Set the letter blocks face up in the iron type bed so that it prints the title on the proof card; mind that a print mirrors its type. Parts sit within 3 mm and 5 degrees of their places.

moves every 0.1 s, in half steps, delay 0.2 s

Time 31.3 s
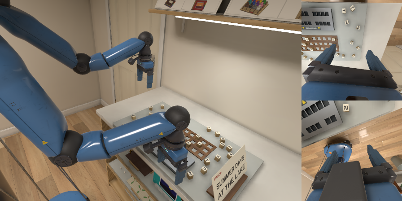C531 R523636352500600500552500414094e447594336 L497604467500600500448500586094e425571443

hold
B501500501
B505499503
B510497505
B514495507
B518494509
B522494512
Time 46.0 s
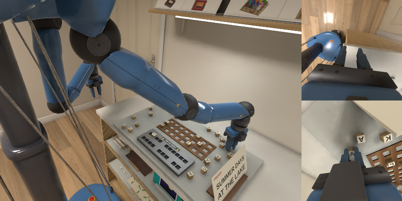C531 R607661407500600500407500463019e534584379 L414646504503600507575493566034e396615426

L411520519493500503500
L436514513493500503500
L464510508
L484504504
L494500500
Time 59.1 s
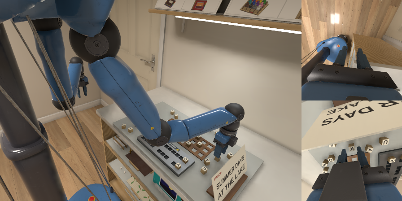C531 R587654391500600500421500439034e511604368 L390651510500600500575500566034e399615434

R498524501
R498528501
R500526500
R500514500
hold
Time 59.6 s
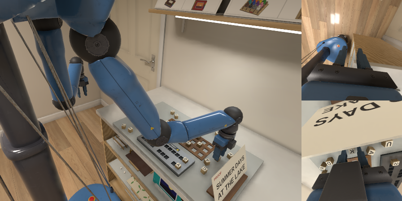C531 R587659391500600500421499439034e511604368 L390651510500600500575500566034e399615434

hold
R500500500502500499466
hold
hold
hold
hold
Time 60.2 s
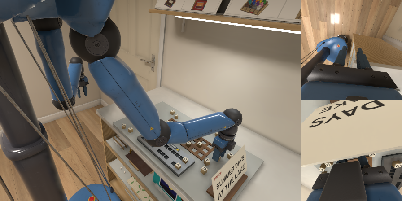C531 R587661391500600500421500439034e511604368 L390651510500600500575500566034e399615434

hold
hold
hold
R500470500
R496446502500498500500
R483452505500490500500
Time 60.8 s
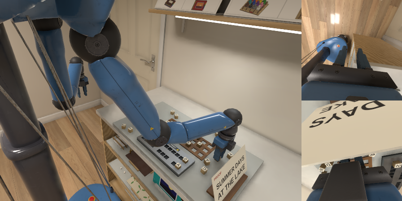C531 R587660391500600500421500439019e511604368 L391651510500600500575500566034e399615434

R461468510498480501500
R428484520498462501500
R398496531500444500500
R382502533500434500500
R375502533501432502500
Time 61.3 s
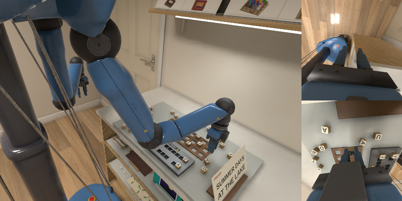C531 R575650395501600500437500422019e504607367 L391651510500600500575500566034e399615434

R376500535501432502500
R376502535499432503500
R376502535499432503500
R376502535501432502500
R380502534501434502500
